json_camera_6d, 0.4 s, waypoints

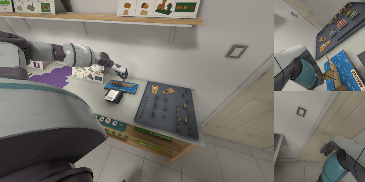R 557 39 167, 0 72 70, 74 -47 49, 119, tips 21 -14 152, 30 130 154, 6 130 155. L -123 -130 885, 15 49 86, -99 4 15, 0, tips 22 -49 153, 25 -68 155, 9 -55 85. Base. Head 48 44. Camera 640, 0 -72 -69
{"right": {"position": [0.557, 0.039, 0.167], "rotation": [-0.676, -0.513, 0.529, 0.737, -0.469, 0.486], "gripper": 0.119, "thumb": [0.021, -0.014, 0.152], "index": [0.030, 0.130, 0.154], "middle": [0.006, 0.130, 0.155]}, "left": {"position": [-0.123, -0.130, 0.885], "rotation": [-0.037, 0.872, -0.488, -0.988, 0.041, 0.147], "gripper": 0.000, "thumb": [0.022, -0.049, 0.153], "index": [0.025, -0.068, 0.155], "middle": [0.009, -0.055, 0.085]}, "base": [0.000, 0.000, 0.000], "head": [0.829, 0.767]}

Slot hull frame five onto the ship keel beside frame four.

{"right": {"position": [0.557, 0.039, 0.167], "rotation": [-0.676, -0.513, 0.529, 0.737, -0.469, 0.487], "gripper": 0.119, "thumb": [0.021, -0.014, 0.152], "index": [0.030, 0.130, 0.154], "middle": [0.006, 0.130, 0.155]}, "left": {"position": [-0.124, -0.127, 0.888], "rotation": [-0.087, 0.860, -0.502, -0.986, -0.004, 0.165], "gripper": 0.000, "thumb": [0.023, -0.052, 0.153], "index": [0.025, -0.065, 0.154], "middle": [0.009, -0.055, 0.085]}, "base": [0.000, 0.000, 0.000], "head": [0.829, 0.767]}
